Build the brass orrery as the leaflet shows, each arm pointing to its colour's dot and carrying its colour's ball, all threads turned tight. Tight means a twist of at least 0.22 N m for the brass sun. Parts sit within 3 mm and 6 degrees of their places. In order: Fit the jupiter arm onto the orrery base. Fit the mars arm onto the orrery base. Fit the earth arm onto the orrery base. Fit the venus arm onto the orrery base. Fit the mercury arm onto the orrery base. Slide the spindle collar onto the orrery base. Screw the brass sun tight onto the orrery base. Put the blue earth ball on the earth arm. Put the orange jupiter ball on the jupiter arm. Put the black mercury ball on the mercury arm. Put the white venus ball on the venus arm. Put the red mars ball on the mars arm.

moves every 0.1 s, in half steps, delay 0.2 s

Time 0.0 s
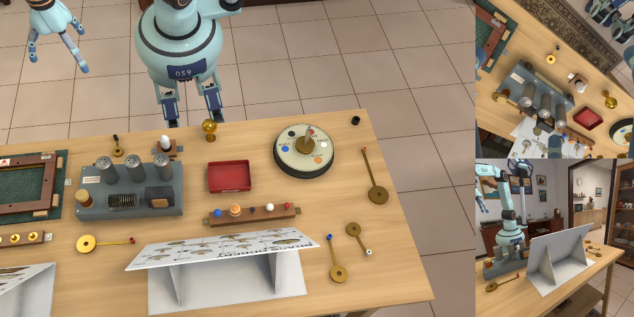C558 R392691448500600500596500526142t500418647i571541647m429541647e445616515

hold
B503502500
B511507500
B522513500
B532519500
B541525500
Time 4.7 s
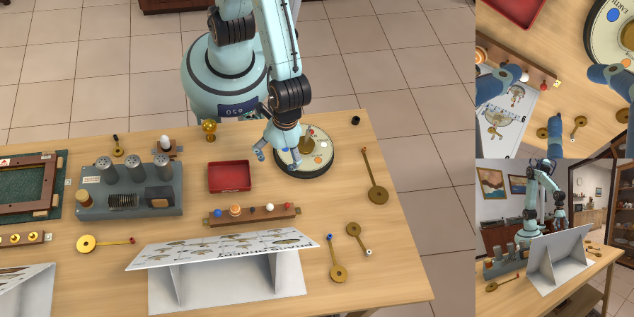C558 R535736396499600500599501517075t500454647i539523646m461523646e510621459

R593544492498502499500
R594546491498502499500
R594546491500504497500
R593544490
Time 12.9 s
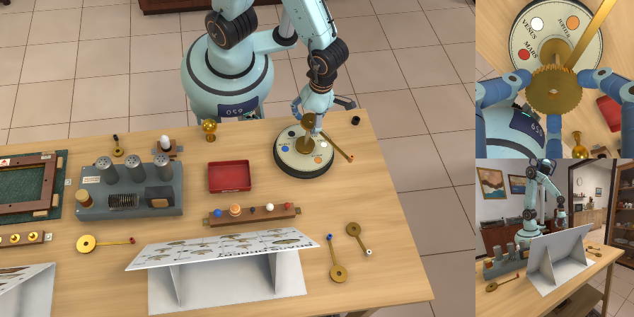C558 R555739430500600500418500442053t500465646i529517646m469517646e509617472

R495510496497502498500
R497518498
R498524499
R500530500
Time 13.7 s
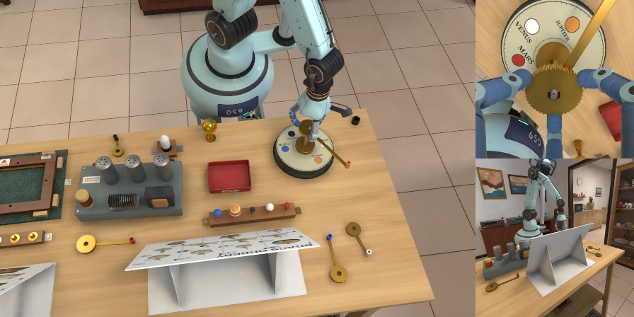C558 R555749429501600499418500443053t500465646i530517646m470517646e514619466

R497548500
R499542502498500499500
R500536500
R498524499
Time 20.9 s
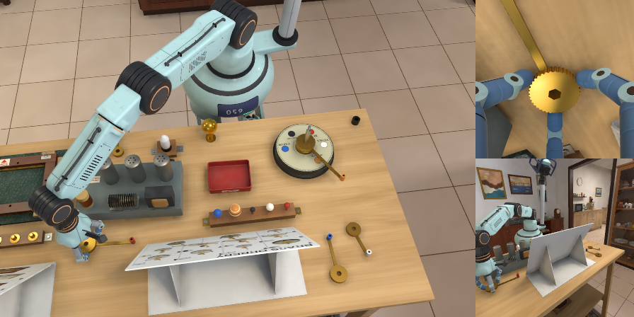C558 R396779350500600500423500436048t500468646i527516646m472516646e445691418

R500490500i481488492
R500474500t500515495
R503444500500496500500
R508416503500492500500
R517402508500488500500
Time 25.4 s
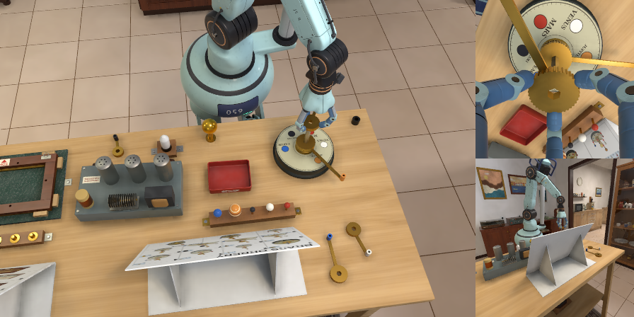C558 R555739429500600500523500403047t500468646i527515646m473515646e509617472

R500526500
R500532500
R500538500
R500544500
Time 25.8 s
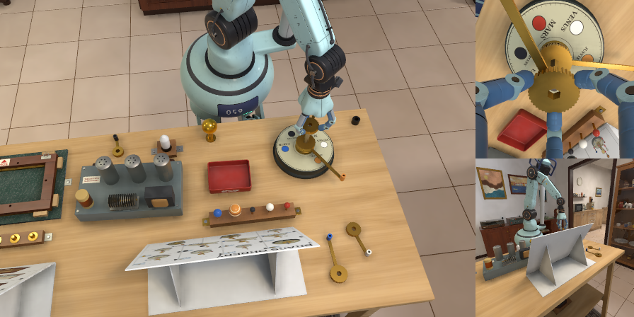C558 R555745429501600501523501403047t500468646i527515646m473515646e512618468

R500550500
R500552500
R500550500
R500534500
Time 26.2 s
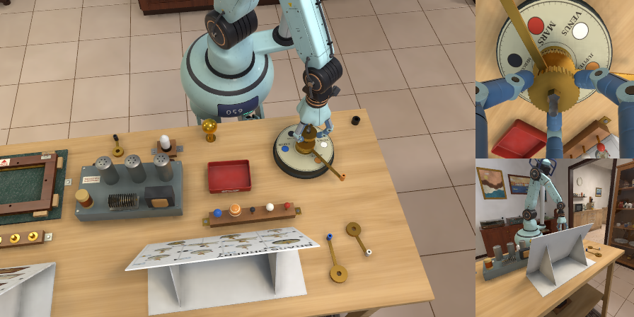C558 R555754429501600501523501403047t500468646i527515646m473515646e516621463

R500516500
hold
R500500500
hold
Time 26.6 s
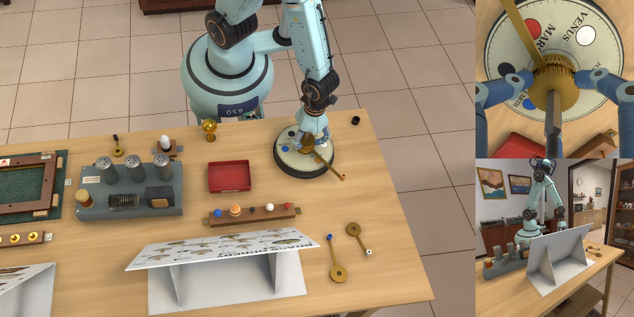C558 R555762429501600501523501403047t500468646i527515646m473515646e521624458

hold
Rt500508498i490494497m510493497
Rt500501500i499500500m501500500
Rt500498500i502501500m498501500
R500498500t500496500i503502500m497502500
R500486500t500494500i506504500m494504500
R500470500t500494500i506504500m494504500
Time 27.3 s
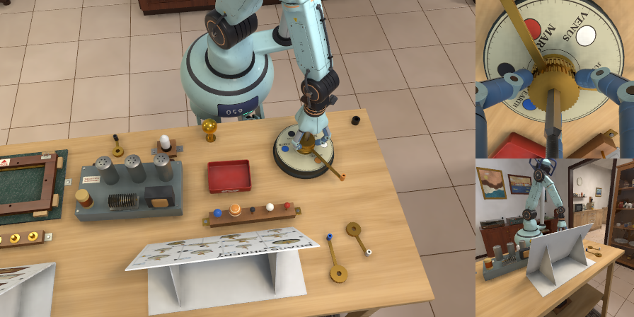C558 R555762429501600501523501403051t500465646i529516646m471516646e521624458

R500444500500508500500t500497500m496503500
R500418497499518502500i502501500
R502408488497524500500
R504412475500526500500
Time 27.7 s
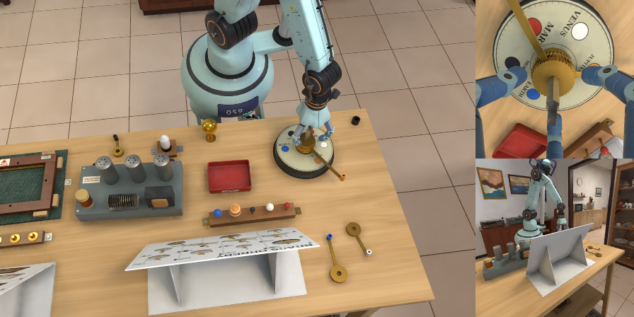C558 R555749428501600500516500401064t500460646i535520646m465520646e514619466

R508438455500524500500
R510470439500524500500
R514504422500526500500
R515528407499528502500
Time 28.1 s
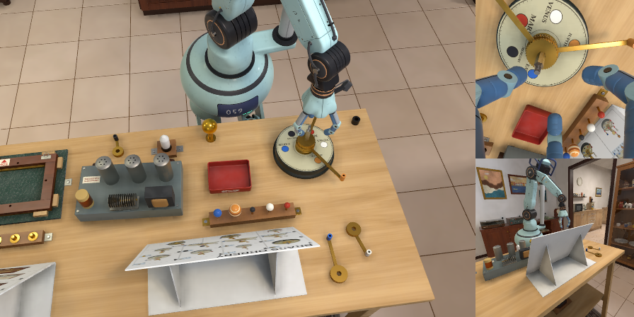C558 R557736420502600500498500400064t500460646i535520646m465520646e510618469

R515538402497530500500
R516540403497530500500
R516540403498530499500
R515542402497530498500
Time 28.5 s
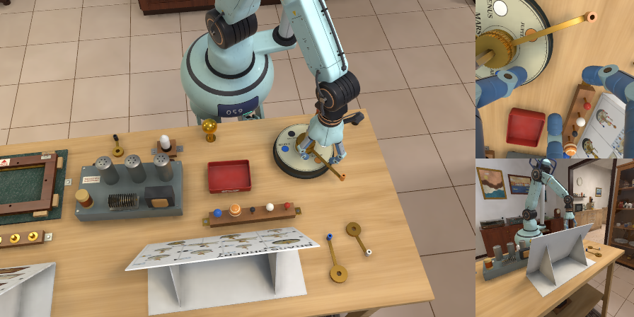C558 R560742399501600499476499403064t500460646i535520646m465520646e519625454

R515542402496530499500
R516542403497530500500
R517542401496532499500
R517542401496532499500
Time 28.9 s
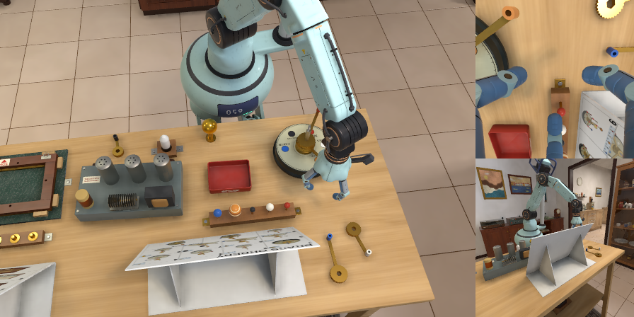C558 R563750380501600498457499410064t500460646i535520646m465520646e524634442

R516540403497530498500
R516542400497530498500
R516542400496530499500
R516542403496530499500
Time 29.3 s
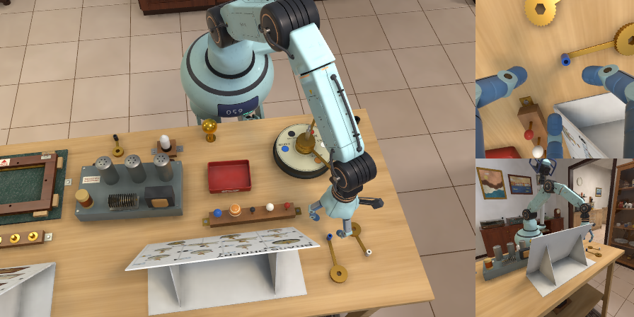C558 R567760356501600497434499425064t500460646i535520646m465520646e530655424

R515540407497528498500
R515536417497524498500
R511528438496516499500
R507518462
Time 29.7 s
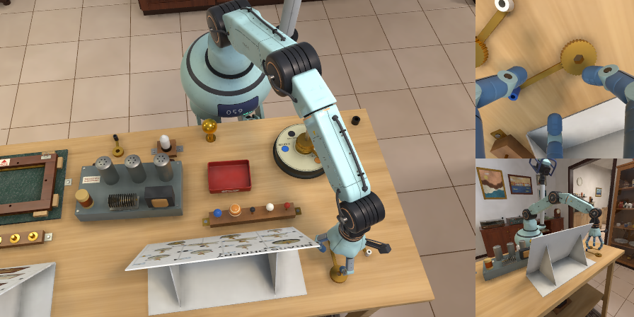C558 R571768336501600496420499440064t500460646i535520646m465520646e533679413

R504508483498502499500
hold
hold
hold
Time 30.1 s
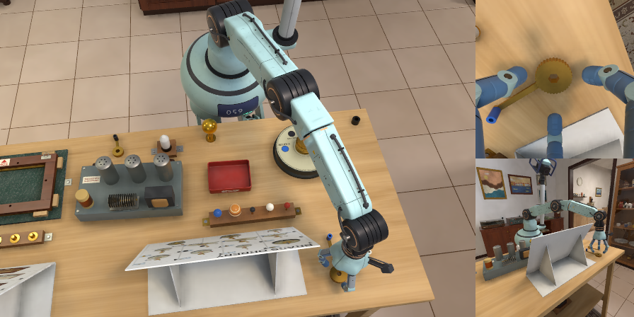C558 R572771331501600496418499443064t500460646i535520646m465520646e534689410

R503508500
R503518500t500504500i497499500m503498500
R503528500t500504499i494497499m505497499
R500532500t500503500i497499500m503498500
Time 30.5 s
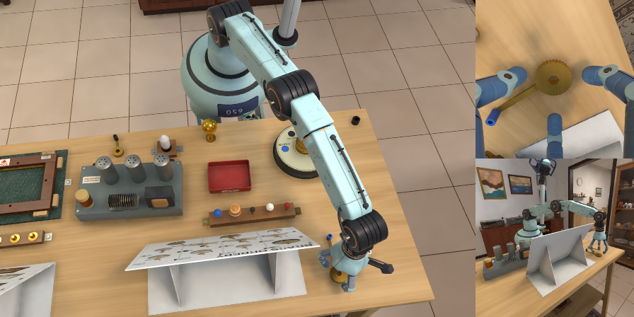C558 R572772331501600495418498443064t500460646i535520646m465520646e534689410

R500528500t500506499i493496499m507496499
R500518500t500499501i501500501m499500501
R500508500t500499501i501501501m499501501
hold
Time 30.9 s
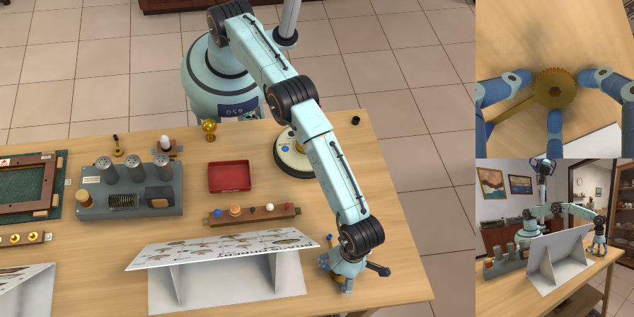C558 R572778331501600495418498443051t500466646i529517646m471517646e534693410

hold
R500502500t500507500i495497500m504498501
R500504500t500502499i498498499m501499500
Rt500508498i490494497m509495498
Rt500514495i483490493m518490493
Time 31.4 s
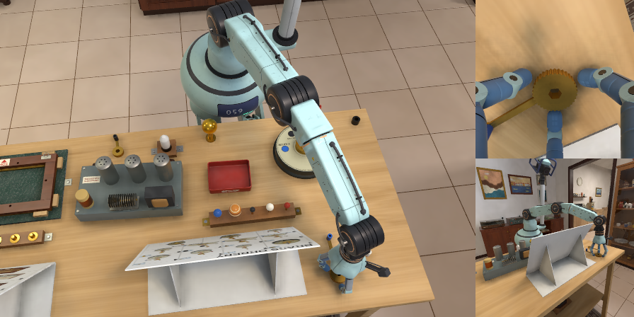C558 R572778331501600495418498443050t500467647i528516647m471517647e534694410

Rt500518494i478488491m523487490
R501500498
R501490498
R500476503500498500500
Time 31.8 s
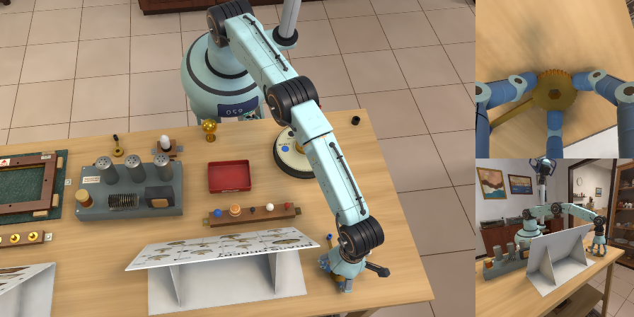C558 R572779331501600495418498443041t500471645i525514645m475514645e534694409

R498452512500492500500
R495432522500484500500
R492432542502474501500
R491440559502466501500
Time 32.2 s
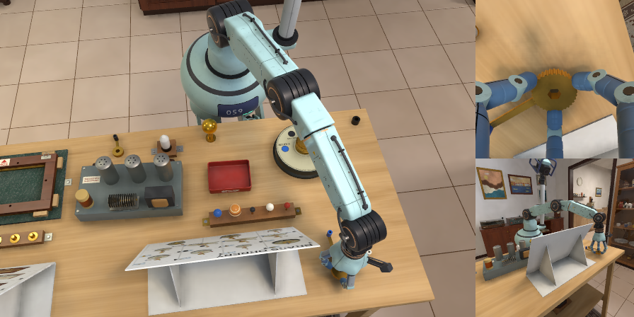C558 R572772332502600495421498439041t500471646i525514645m475514645e534688410

R489450571502464501500
R487458577502464501500
R486464578502462501500
R488468580503462500500
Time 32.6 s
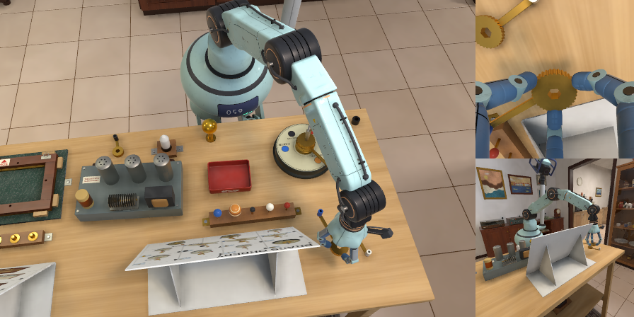C558 R569759348502600496441498419041t500471646i525514645m475514645e531660421

R486472578503464500500
R486474578502464501500
R486474581503464502500
R488474582503464502500
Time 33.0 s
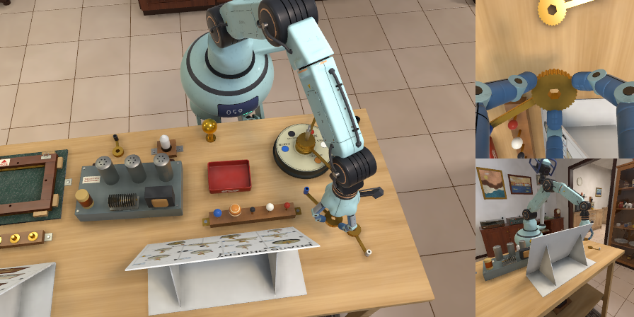C558 R566753363503600496463498407041t500471646i525514645m475514645e528648429

R486476581503464500500
R488476580503464500500
R486474581502462501500
R488476580502464501500
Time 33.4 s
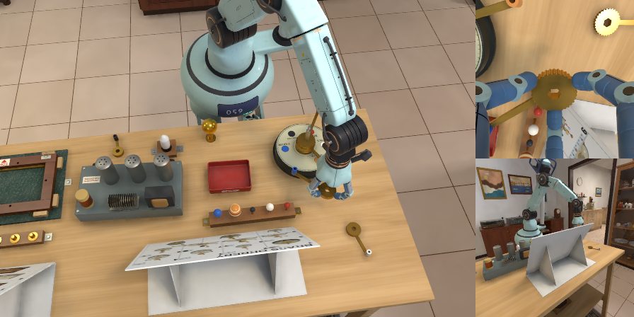C558 R563747384504600498494498400041t500471646i525514645m475514645e523633444

R488476580503464500500
R486476581503464500500
R486476581503464500500
R488476580503464500500
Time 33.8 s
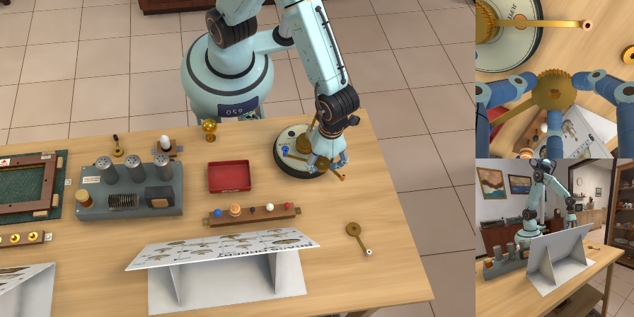C558 R560742402504600499522498402041t500471646i525514645m475514645e517624456

R488480580500464500500
R488482580500466500500
R489486575503472500500
R490496561503478500500
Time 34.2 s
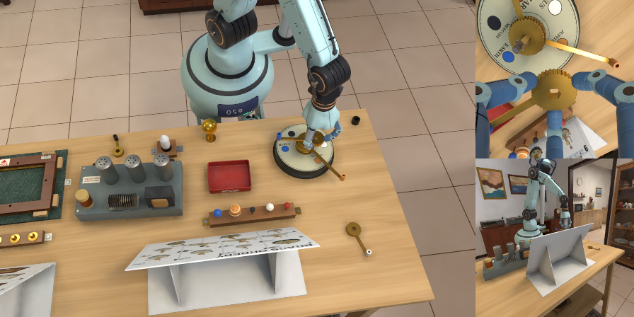C558 R557738420505600500548497412041t500471646i525514645m475514645e510618469

R493508538
R498514516
R500510503
hold
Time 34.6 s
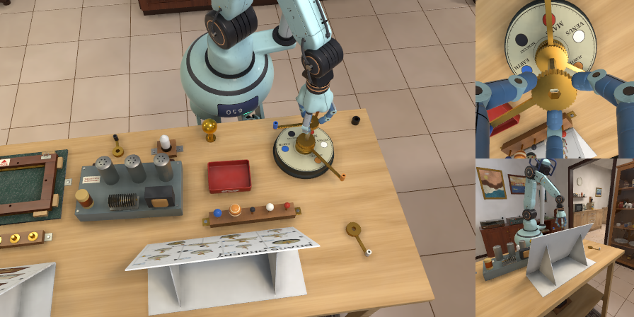C558 R555739429505600501556498417041t500471646i525514645m475514645e507616473

hold
R500498500500498500500i481489491m520490492
hold
hold
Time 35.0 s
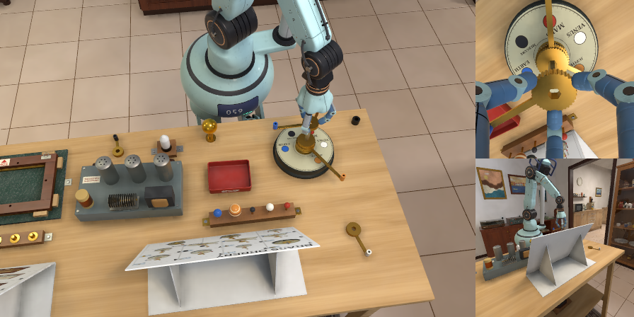C558 R555739429505600501556498417041t500471646i525514645m475514645e508617472

R500504500500502503500
R499508502
R500514500
R498520499
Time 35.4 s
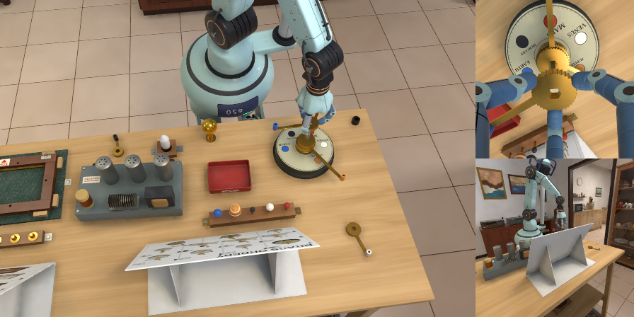C558 R555740429504600502556499417041t500471646i525514645m475514646e508617472

R498528499
R500534500
R500538500
R500542500
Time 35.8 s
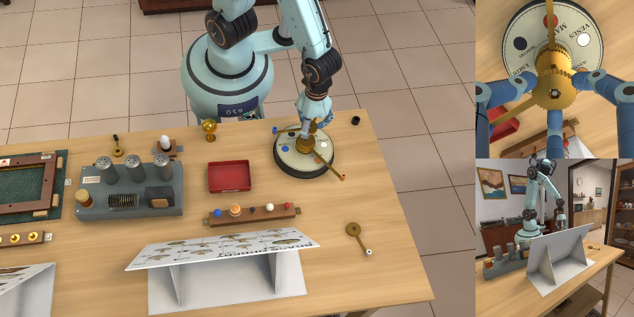C558 R555747429504600502556499417041t500471646i525514645m475514646e512618468

R500544500
R500542500
R500530500
R500516500
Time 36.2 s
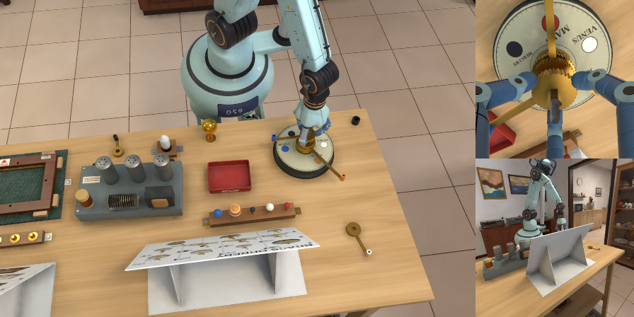C558 R555755429504600502556499417041t500471646i525514645m475514646e516621463

hold
hold
R500500500
Rm519489491
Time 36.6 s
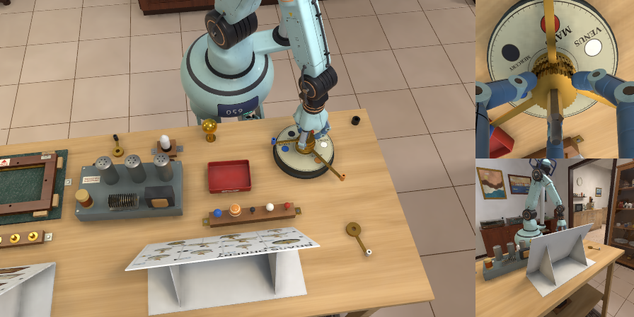C558 R555758429504600501556499417041t500471646i525514645m475514646e518623460

hold
R500500500500502500500
hold
R500500500500502500500
hold
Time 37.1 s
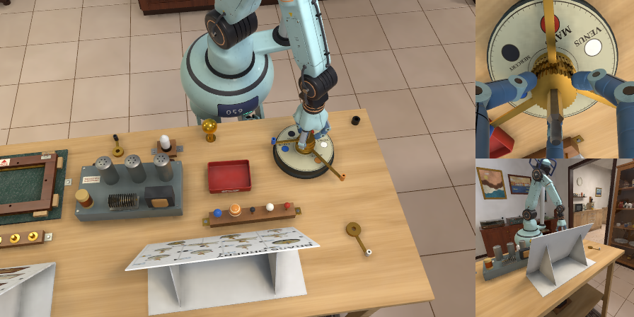C558 R555759429504600501555499417041t500471646i525514645m475514646e518623460

hold
Rt500508497i490495496m510494496
Rt500499500i499500500m501500500
R500498500t500498500i502501500m498501500
R500496500t500496500i503502500m497502500
R500488500t500494500i505503500m494503500
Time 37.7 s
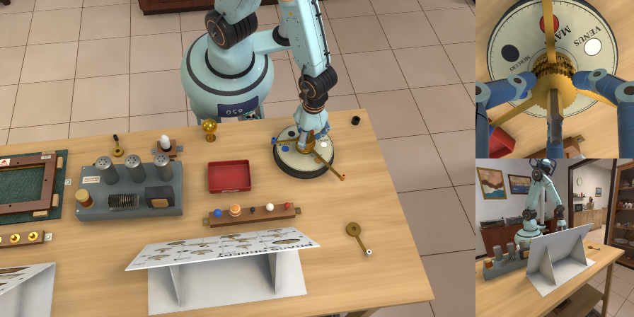C558 R555758429504600501555499416044t500469646i526514646m474515646e518623460

R500472500i505503500m494503500
R501446498t500497501i504503501
R503424492m498501501
R509422479
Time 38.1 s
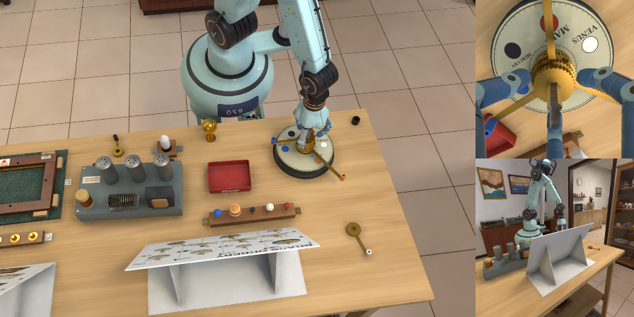C558 R555752429504600501555499416057t500463646i531518646m468518646e514620465

R517434465500498503500
R525464446
R531494432
R537520422
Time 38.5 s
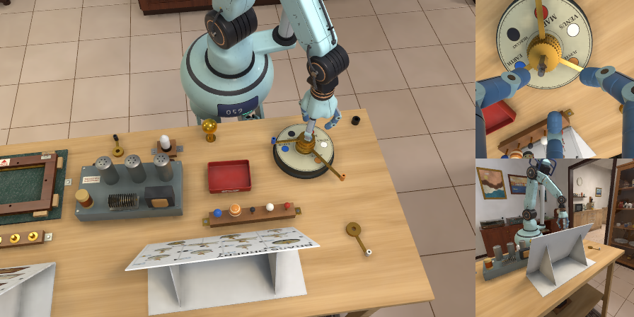C558 R559738421503600501555499417058t500463647i532519646m467519647e511618468

R539532416499498502500
R541538413
R543538411
R541538413497500500500
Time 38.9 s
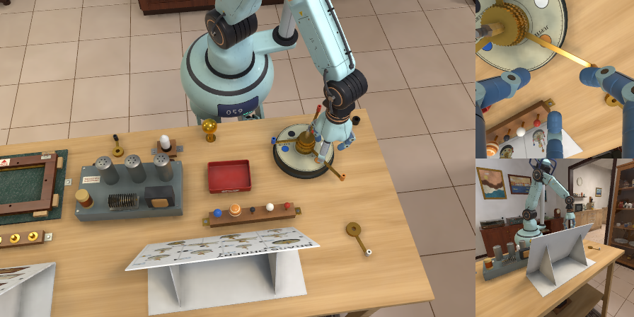C558 R567744403502600502556500417058t500463647i532519646m467519647e522626454

R540538414
R540540412497498500500
R541540410497498500500
R541542413
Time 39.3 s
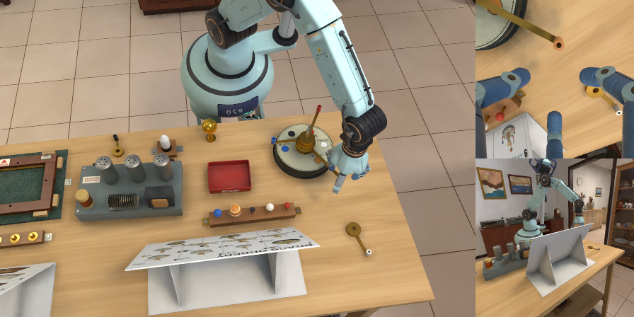C558 R575751387501600501556500417058t500463647i532519646m467519647e529636443

R539546419497498500500
R531556435
R523564452497500500500
R512554472
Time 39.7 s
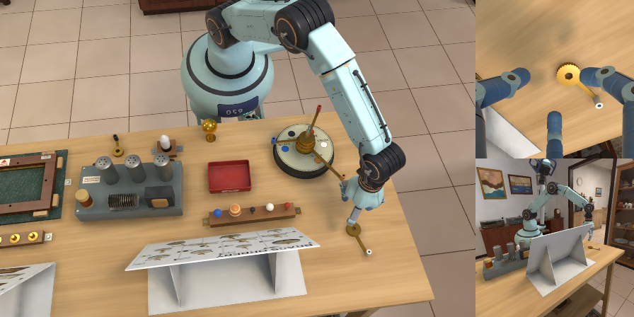C558 R584760369500600501558501418058t500463647i532519646m467519647e537653430

R504538488
R500518497
R500506500
hold
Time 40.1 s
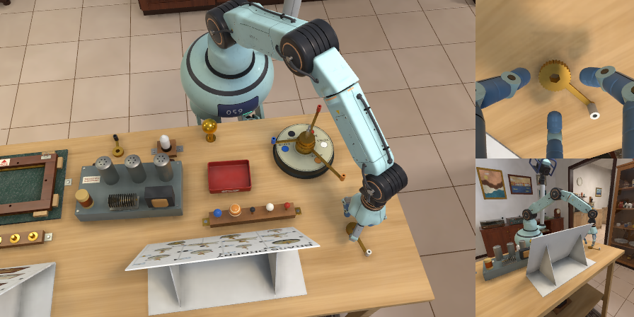C558 R586771363500600501557501418058t500463647i532519646m467519647e541665424

hold
R499508502
R499518502t500503500i497498500m503498500
R502528501t500505499i494497499m507496498
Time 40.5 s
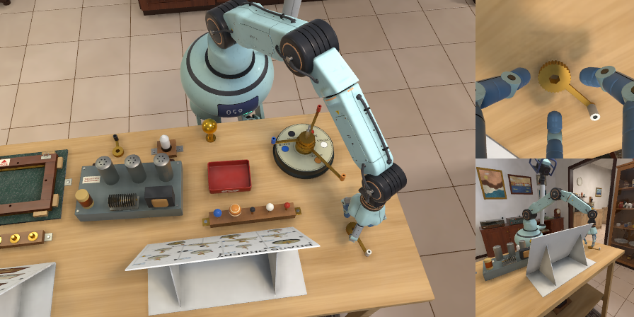C558 R586771363500600500557500418058t500463647i532519646m467519647e541665424

R503534500t500503500i497498500m503499500
R500528500t500506499i493496499m508496498
R500518500t500500501i501500501m499501501
R500508500t500499500
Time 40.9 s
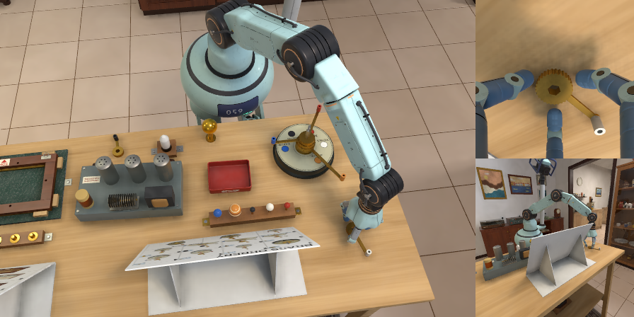C558 R587778363500600500557500418048t500468646i528516646m473516646e542668422

R500502500
Ri502502500
Rt500499500i502502500m497501500
Rt500505500i495498500m504497500
Rt500511500i490494500m508495500
R500504500t500506500i495497500m504498500
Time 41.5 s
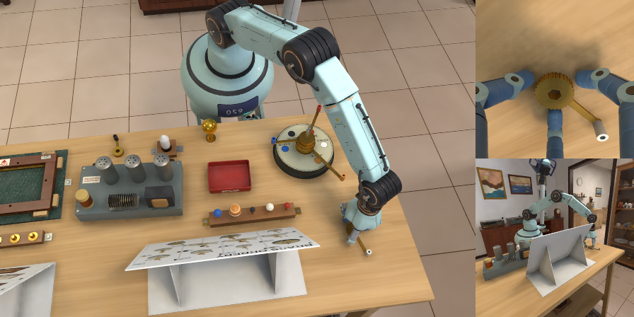C558 R587779364500600500557500418049t500467646i528517646m473516646e543669422

Rt500504499i494496498m507496498
Rt500509496i488493494m514492494
Rt500516493i480488490m522487489
R500502500
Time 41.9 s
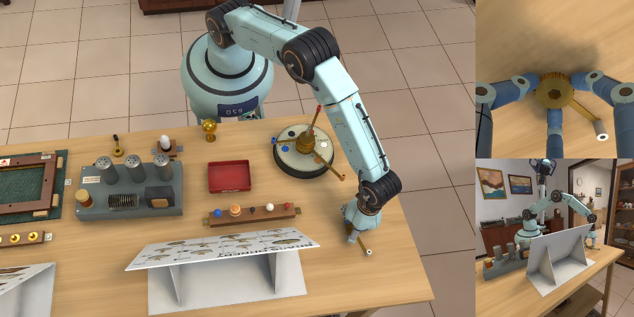C558 R587779363500600500557500418038t500473647i523514647m476514647e543669422

R500492500m520488490
R499476502500498500500i481490491
R495450509500490500500
R492432519500482500500
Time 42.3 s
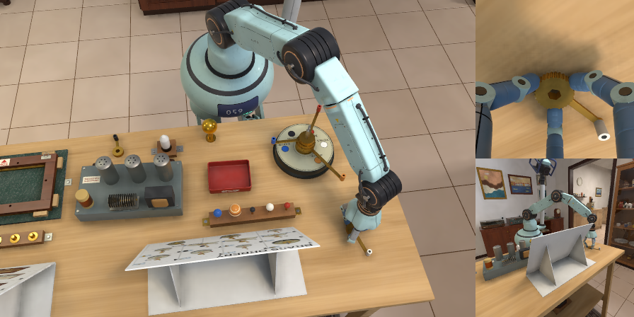C558 R586778363500600500557500418035t500474646i522512646m478513646e542669422

R485430534500474500500
R478436547500466500500
R474442556502462501500
R473448560502462501500
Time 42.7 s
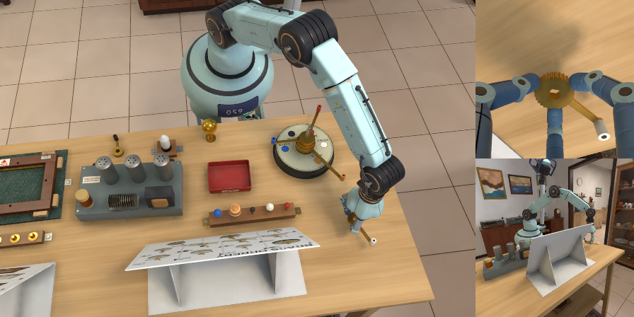C558 R585766368500600500567500426035t500474646i522512646m478513646e539658427

R473454563502462501500
R470458563502462501500
R469460565500462500500
R469462565502464501500
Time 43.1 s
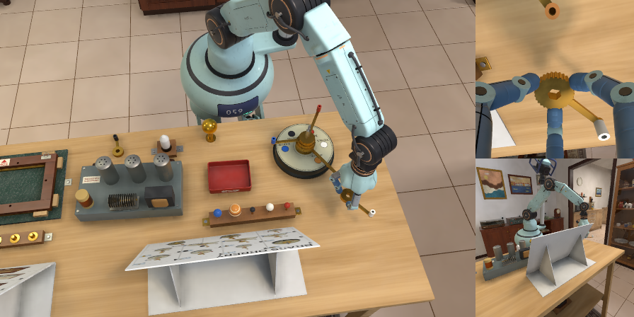C558 R578754380500600500586500448035t500474646i522512646m478513646e533643437

R469462568502462501500
R469464568502462501500
R468464569502462501500
R468464566502464501500
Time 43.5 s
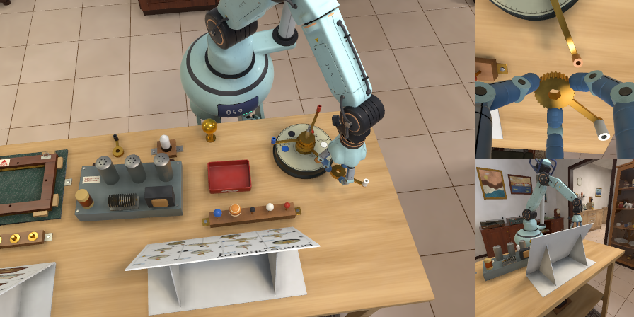C558 R571746395500600499597500475035t500474646i522512646m478513646e526631448

R469466568502464501500m519487490
R469468568503462500500
R468472569503462500500
R468480569502464501500
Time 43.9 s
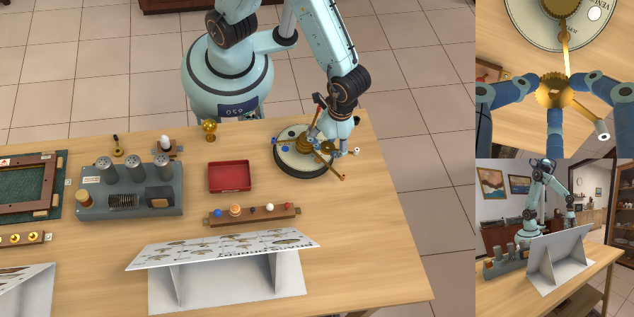C558 R564739410500600499600500503035t500474646i522512646m478513646e518622460

R472494564500468500500
R475510554500476500500
R485522532502486501500
R494528511
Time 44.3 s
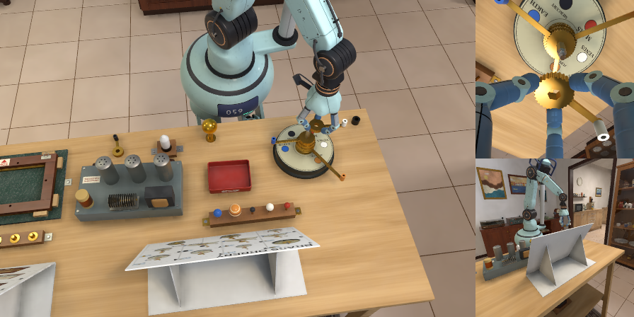C558 R557735425500600499595500530035t500474646i522513646m477513646e509617472

R499520502
hold
hold
R500502500501502498500
